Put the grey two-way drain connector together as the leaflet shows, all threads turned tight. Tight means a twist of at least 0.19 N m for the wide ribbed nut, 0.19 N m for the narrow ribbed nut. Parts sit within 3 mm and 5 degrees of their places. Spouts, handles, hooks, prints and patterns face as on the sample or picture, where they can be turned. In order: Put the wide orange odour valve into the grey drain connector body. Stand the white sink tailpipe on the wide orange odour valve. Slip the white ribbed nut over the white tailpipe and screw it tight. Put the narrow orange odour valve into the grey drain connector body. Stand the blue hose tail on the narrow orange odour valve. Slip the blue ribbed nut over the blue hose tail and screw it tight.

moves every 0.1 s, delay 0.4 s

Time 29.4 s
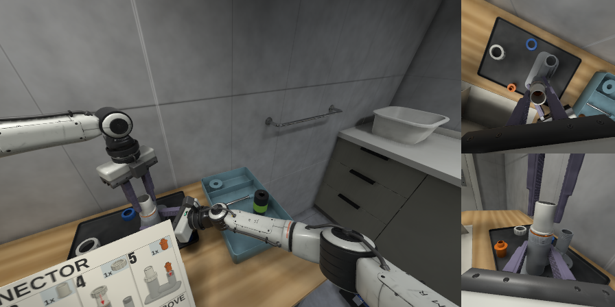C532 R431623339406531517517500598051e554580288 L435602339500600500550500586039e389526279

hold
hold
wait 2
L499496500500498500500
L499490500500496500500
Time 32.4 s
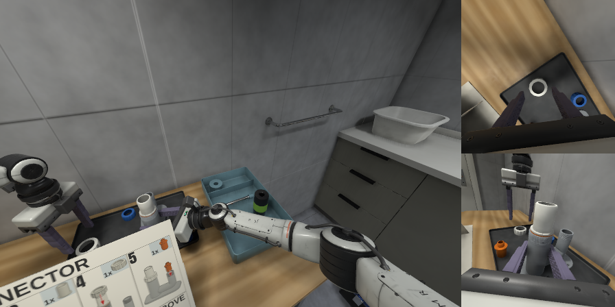C532 R431623339406531517518500598051e554580288 L385624325500600500500500600072e369537254

L500525500
L500519500
L500511500
L500505500
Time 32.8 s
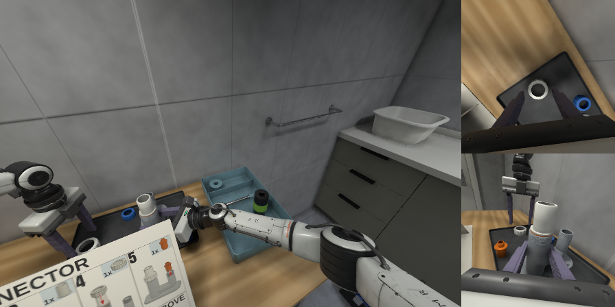C532 R431623339406531517518500598051e554580289 L384631325500600500500500600072e370538256

hold
hold
hold
L500500500500500500481
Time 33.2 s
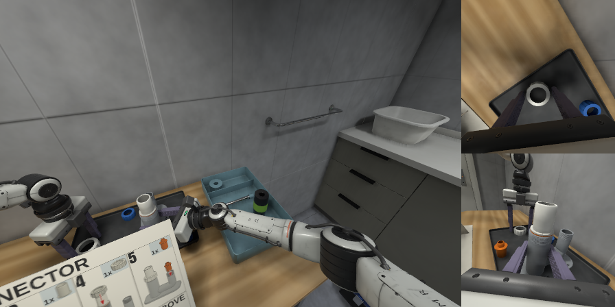C532 R431623339406531517518500598051e554580289 L384638325500600500500500600072e371540258

hold
hold
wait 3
L501496500500499500500
L501491501500498500493
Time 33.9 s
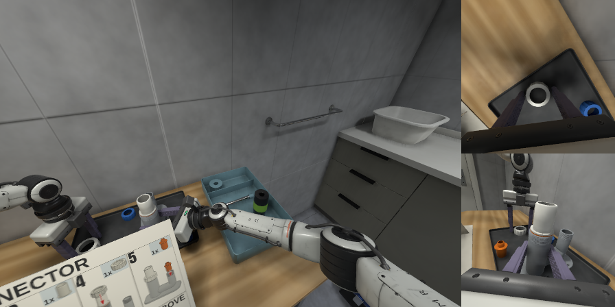C532 R431623339406531517517500598051e554580289 L385639325500600500500500600060e371540258

L505481502500497500504
L512470503500496500500
L519463505499495500500
L524460507499495500500e504486506
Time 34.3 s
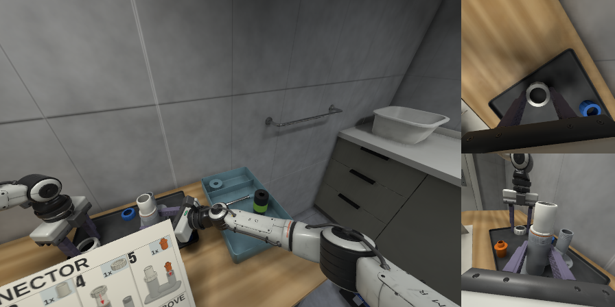C532 R431623339406531517517500598051e554580289 L385637325500600500499500600059e370540257

L528458509500495500500e506484509
L530459508500495500500e508484512
L531461508499495499500
L533462509499495499500
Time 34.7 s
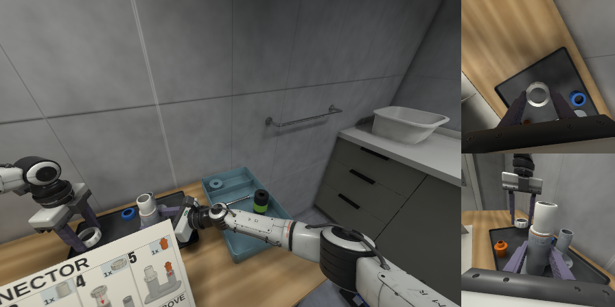C532 R431623339406531517517500598051e554580288 L393622327500600500491500600060e371535258

L534463510500496500500
L535464511500496500500
L537467511500495500500e519481519
L539470511500495500500e522481520
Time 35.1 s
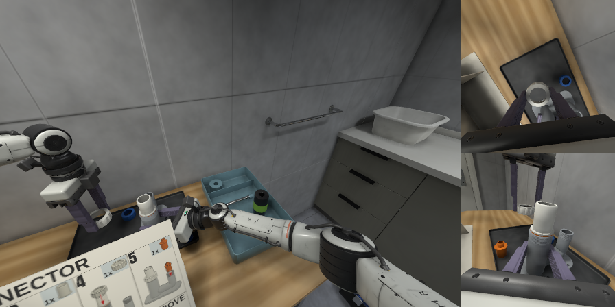C532 R431623339406531517517500598051e554580288 L406604331500600500484501599060e375528263

L539479511500495500500e523486520
L537495511500495499500e521493519
L527506508500496499500
L512512504501497500500
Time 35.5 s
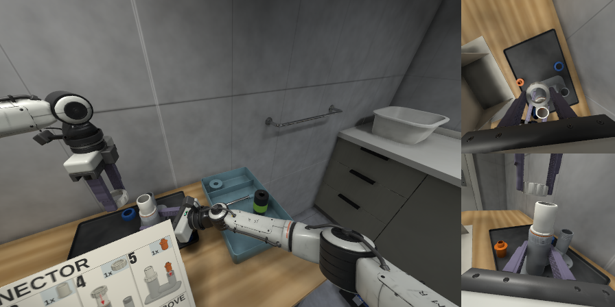C532 R431623339406531517517500598051e553580288 L423589335500600500477500597060e383521272

L503511501501497500500
hold
hold
hold
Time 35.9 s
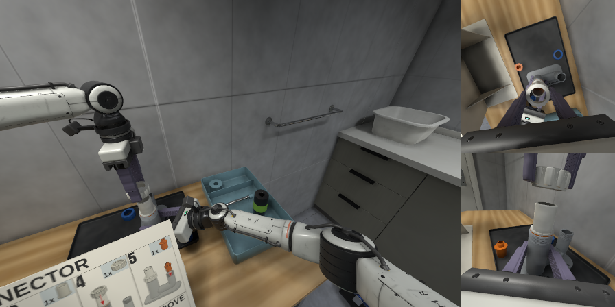C532 R431623339406531517517500598051e553580288 L435590339500600500470500596060e390519278

L500505500
L500510500
L500516500
L500518500
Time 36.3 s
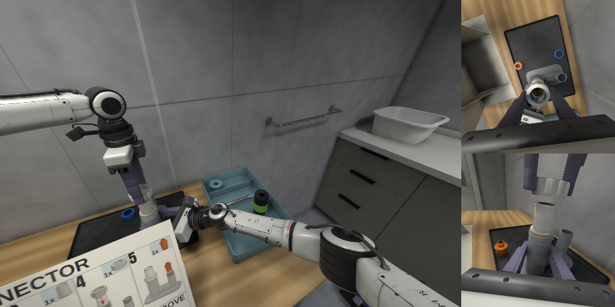C532 R431623339406531517517500598051e554580288 L435591339500600500469500595060e390520278

L500516500
L500513499
L500514500
L500517500
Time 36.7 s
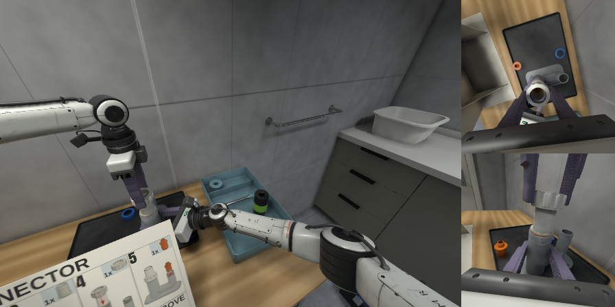C532 R431623339406531517518500598051e554580288 L435597339500600500469500595060e390522279

L500516500
L500512500
L500510500
L500509500
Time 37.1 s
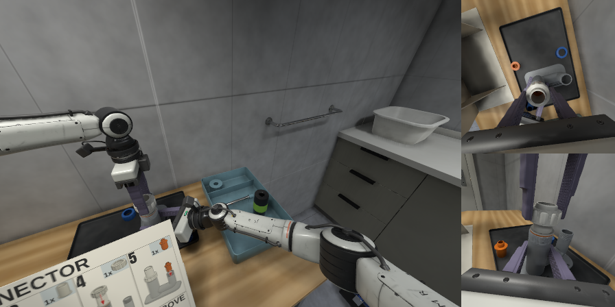C532 R431623339406531517518500598051e554580288 L435604339500600500469500595060e390525280

hold
hold
L500501501500523500500e501498500
L500501501500545500500
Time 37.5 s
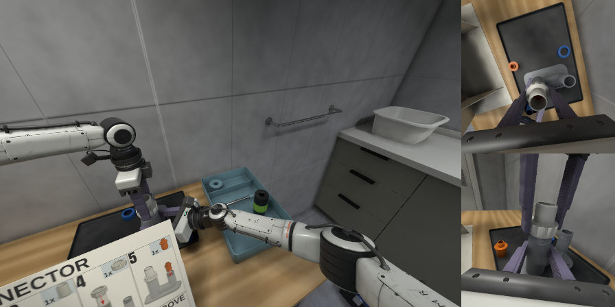C532 R431623339406531517517500598051e554580288 L435609338500600500469500595060e390528280

L500501501500552500500
L500501501500553499500e499503500
L500501500500553499500
L500501501500553500500
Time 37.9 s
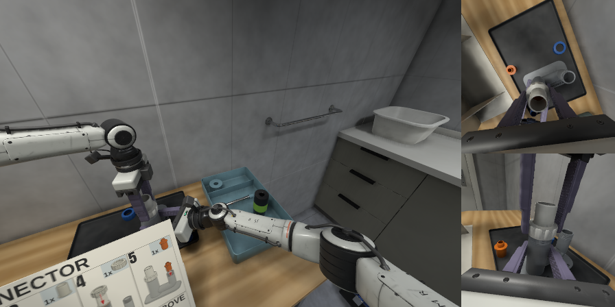C532 R431623339406531517518500598051e554580289 L435609339500600500502500600060e390527280

L500501501501552500500e499504500
L500501501501552499500
L500501501500553499500e499501499
L500501501500553499500
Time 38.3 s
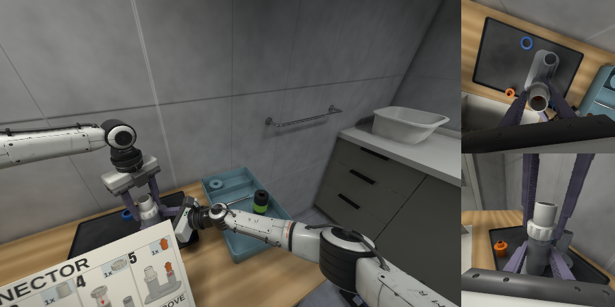C532 R431623339406531517518500598051e554580288 L435609338500600499574500567060e389529280

L500501501500552499500
L500501501500552499500
L500501501500553499500e499501499
L500501501500553499500
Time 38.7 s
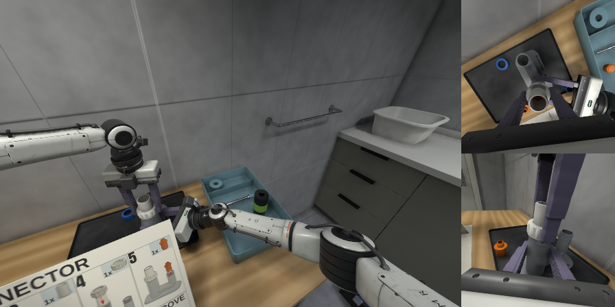C532 R431623339406531517518500598051e554580289 L435609338500600499600500493060e389530280

L500501501500553499500
L500501501500552499500
L500501500500552499500e499500499
L500501500500553499500
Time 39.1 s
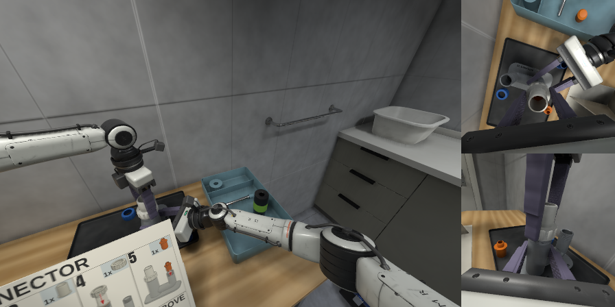C532 R431623339406531517518500598051e554580289 L435609339499600500564500423060e389531280

L500501500500553500500
L500501500500553500500
L500501500500553500500e500501500
L500501500500552500500
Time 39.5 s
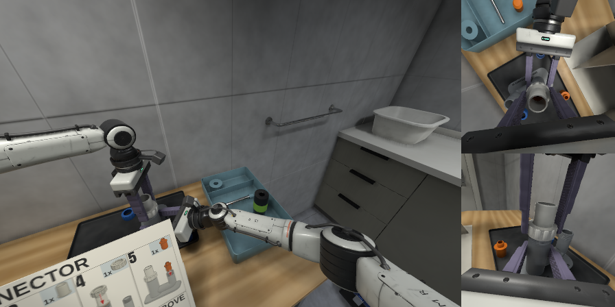C532 R431623339406531517518500598051e554580289 L435609339500600500489500401060e388532280

L500501500500552500500
L500501500500553500500e500500500
L500501500500553500500
L500501500500549500500
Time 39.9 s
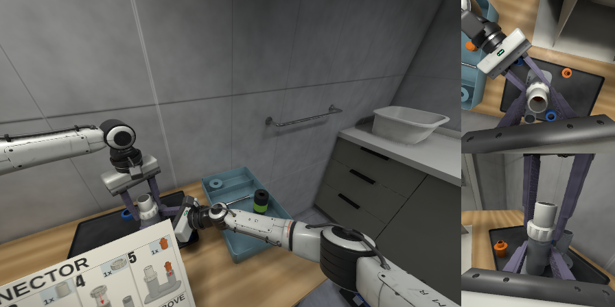C532 R431623339406531517518500598051e554580289 L435609339500600500421500439060e388533280

L500501500500530500500
L500501500500510500500
hold
hold
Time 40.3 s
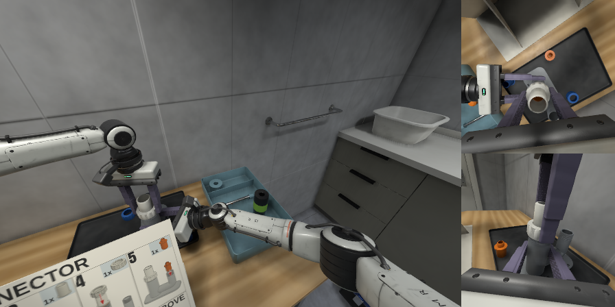C532 R431623339406531517518500598051e554580289 L435609339500600500401500513060e388534280

L500501500500500500510
hold
hold
hold
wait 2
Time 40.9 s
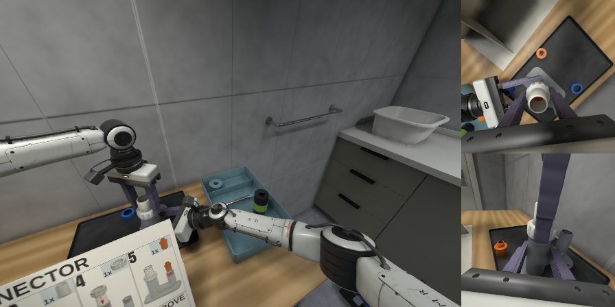C532 R431623339406531517518500598051e554580289 L435609339500600500402500522060e388534280

L500500500500488500500
L500500500500468500500e501497501
L500500500500454500500
L500499500500450500500
L500500500500450500500e501496500
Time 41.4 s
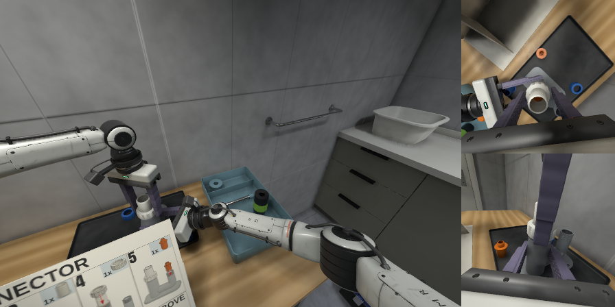C532 R431623339406531517517500598051e554580289 L435609338500600500402500519070e388535280

L500500500500449500500
L500500501500449500500
L500500500499450500500
L500500500499450500500e501498501
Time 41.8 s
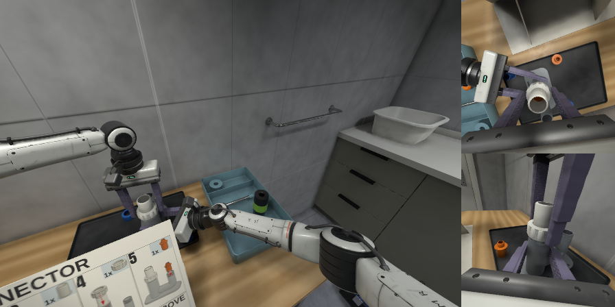C532 R431623339406531517517500598051e554580289 L435610338500600500412500453070e388534280

L500500500500449500500
L500500500500449501500
L500501500500450501500e501496500
L500500500500450500500
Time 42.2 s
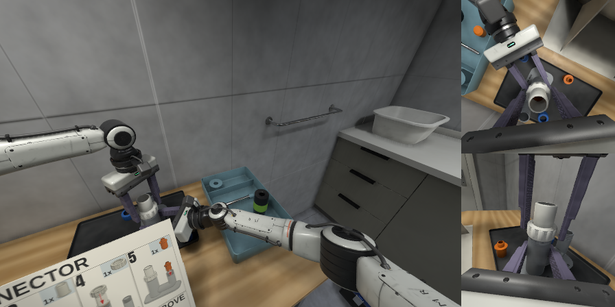C532 R431623339406531517517500598051e554580289 L435609339500600499470500405070e389533280

L500499500500450500500
L500500500500449500500e501496500
L500500500500449500500
L500500500500450500500
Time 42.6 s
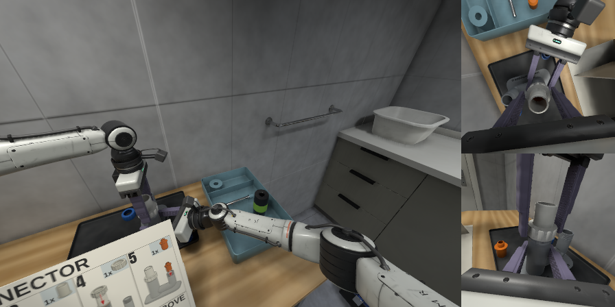C532 R431623339406531517517500598051e554580288 L435610339500600500546500411070e389532280

L500500500500450500500
L500500500500449500500e501495500
L500500500500449500500
L500500500500450500500
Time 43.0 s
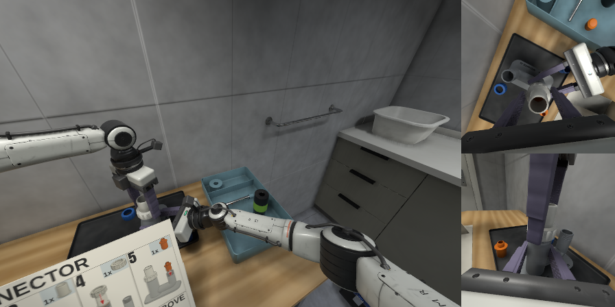C532 R431623339406531517517500598051e554580289 L435609339500600500595500469070e389531280

L500500500499450500500
L500500500500450500500e501496500
L500500500500449500500
L500500500500449500500
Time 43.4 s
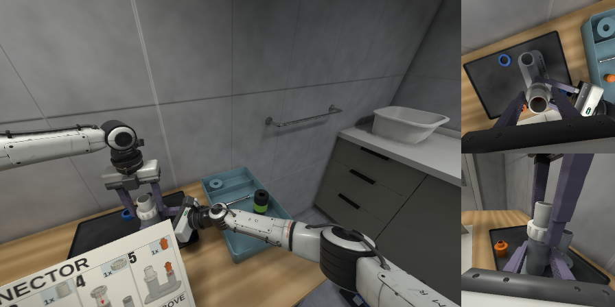C532 R431623339406531517517500598051e554580289 L435609339500600500590500544070e389530280

L500500500500450500500e501495500
L500500500500461500500
L500500500500482500500
L500500500500496500500
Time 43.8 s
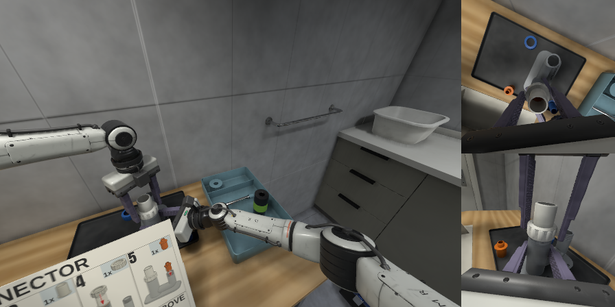C532 R431623339406531517517500598051e554580289 L435610339500600500533500594070e390529280

hold
hold
L500500500500500500483
hold
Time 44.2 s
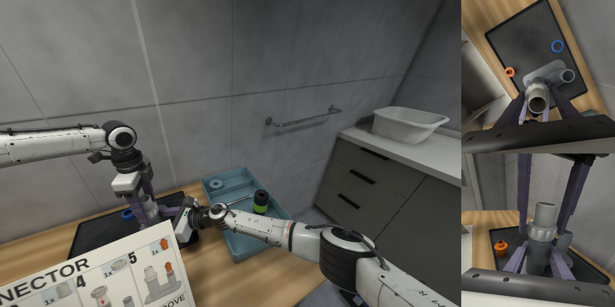C532 R431623339406531517518500598051e554580288 L435610339500600500488500599070e390528280

hold
hold
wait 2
L500500500501512500500
L500500500501532500500
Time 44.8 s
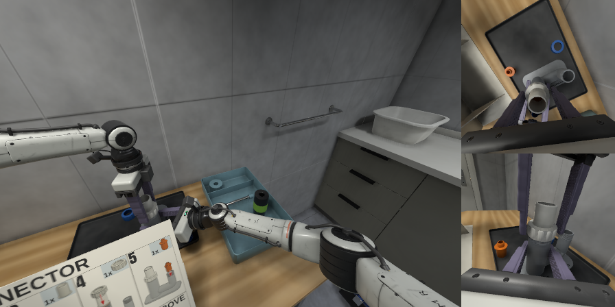C532 R431623339406531517518500598051e554580288 L435610339500600499488501599060e390528280

L500501501500546500504
L500501501500550499500e500501500
L500500501501551499500
L500500501501551500500
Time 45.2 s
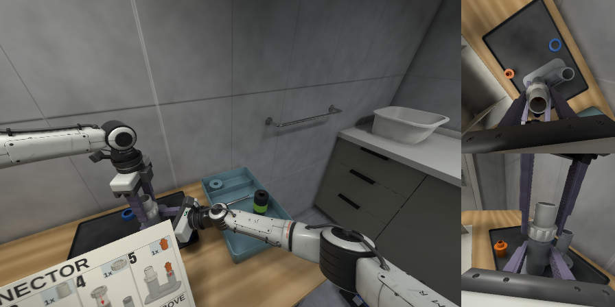C532 R431623339406531517518500598051e554580288 L435610338500600500511500599060e390529280

L500500501501550499500
L500500501501550499500e498503499
L500500501500551499500
L500500501500551499500e499501499
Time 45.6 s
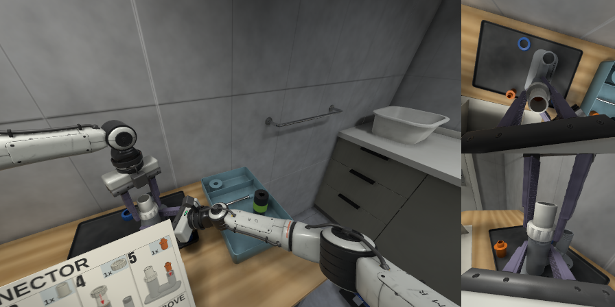C532 R431623339406531517518500598051e554580288 L435610338500600499578501563060e389530280

L500501500501550499500
L500501500501550499500
L500500500500551499500e499503500
L500500501500551499500
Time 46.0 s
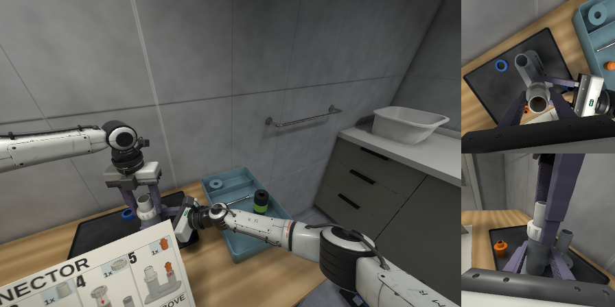C532 R431623339406531517518500598051e554580289 L435610338500600499600500491060e389531280

L501501500500551499500e500500500
L500501500499551499500
L500500500499550499500
L500500500499550500500
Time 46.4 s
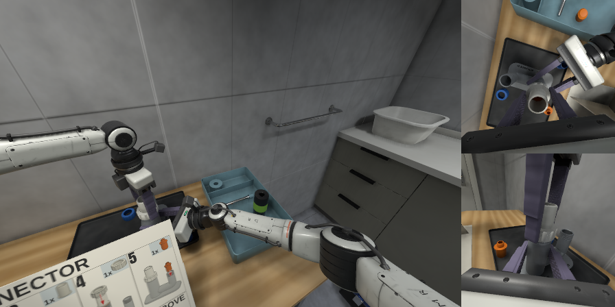C532 R431623339406531517518500598051e553580289 L435610339500600500565500424060e389532280

L500501500500551500500e501500501
L500501500500551500500
L500500500499551500500
L500500500499551500500
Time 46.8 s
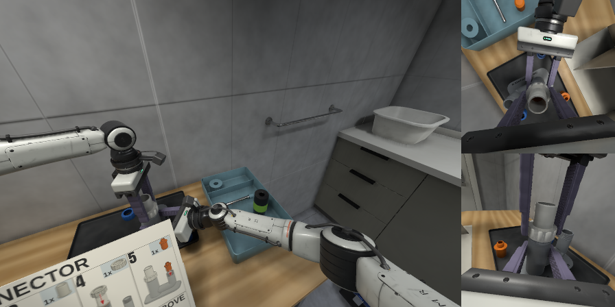C532 R431623339406531517518500598051e554580289 L435610339500600500493500400060e388533280

L500500500500550500500e501499501
L500500500500550500500
L500500501500551500500
L500500501500551500500
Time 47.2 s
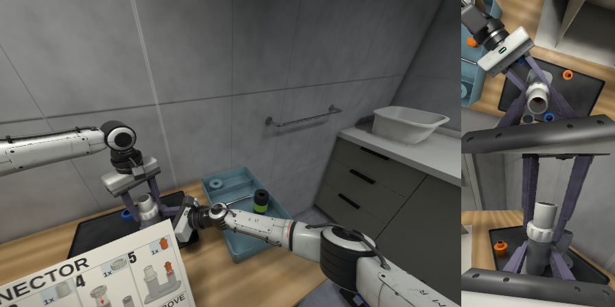C532 R431623339406531517518500598051e554580289 L435610338500600500424500434060e388534280

L500500501500539500500
L500500500500518500500
Le500497500
hold
